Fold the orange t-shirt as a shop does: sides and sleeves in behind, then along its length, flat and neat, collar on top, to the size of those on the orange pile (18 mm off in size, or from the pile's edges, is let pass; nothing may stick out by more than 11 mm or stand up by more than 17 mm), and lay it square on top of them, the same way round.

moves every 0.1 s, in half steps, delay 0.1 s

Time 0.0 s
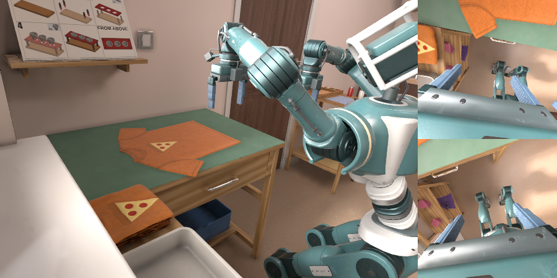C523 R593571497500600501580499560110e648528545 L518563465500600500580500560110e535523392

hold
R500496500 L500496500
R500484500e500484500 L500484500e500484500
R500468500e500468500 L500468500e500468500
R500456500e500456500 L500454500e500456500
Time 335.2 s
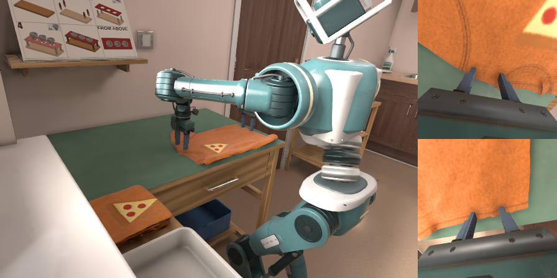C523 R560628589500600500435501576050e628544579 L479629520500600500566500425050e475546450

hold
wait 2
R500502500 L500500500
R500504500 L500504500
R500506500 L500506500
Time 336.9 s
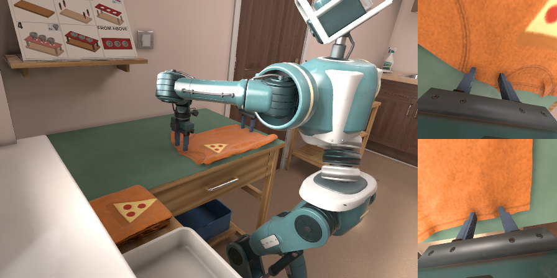C523 R560630589500600500435500576045e627545579 L479631520500600500566500425050e475547450

L500508500498500500494
hold
R502508500 L500506500500500500500
hold
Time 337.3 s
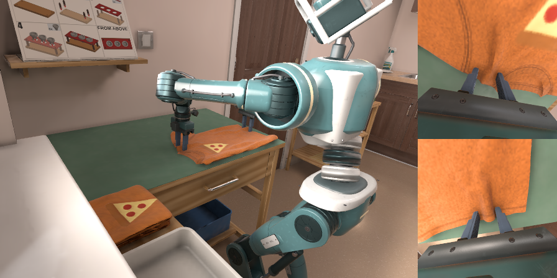C523 R560630589500600500435500576036e627545579 L479631520500600500566500425040e475547451

L500508500
hold
hold
R500506500
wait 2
R502506500500500500490 L500508498500500500490
R502508500500500500490 L500508498500500500490
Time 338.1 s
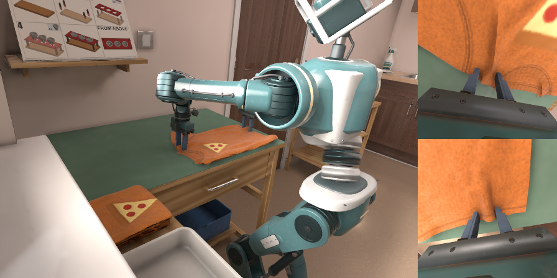C523 R560630589500600500435500576036e628545579 L479631520500600500566500425035e475547451

R500508500500500500490 L500508500500500500490
R500508500498500500495 L498508500500500500495
hold
R502506500500500500497 L500508498498500500497
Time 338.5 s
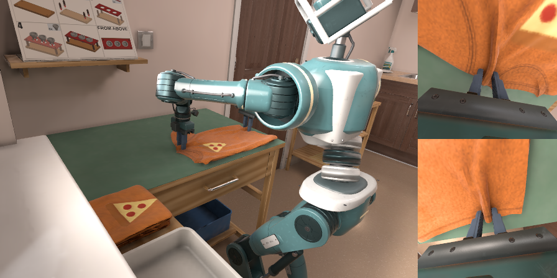C523 R560630589500600500435500576021e628545579 L479631520500600501566500425021e475547450

hold
R502508500
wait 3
L498508500500500500503
hold
